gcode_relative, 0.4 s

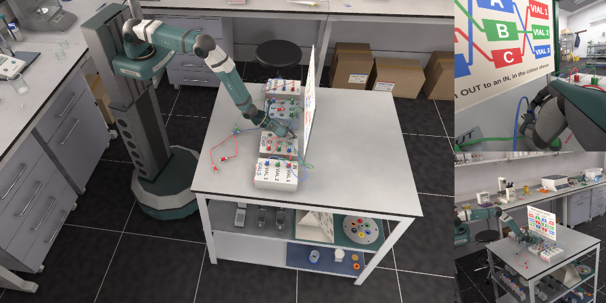R 812 35 55, 58 52 -63, 72 -69 10, 0, tips 18 36 105, 19 56 108, 6 45 63. Base. Camera 1007 -1030 1173, -30 58 -76, 91 41 -5

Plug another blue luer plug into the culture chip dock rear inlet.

G91 G1 X0.4 Y1.1 Z-4.6 A0.0 B0.0 C0.0 S0.2
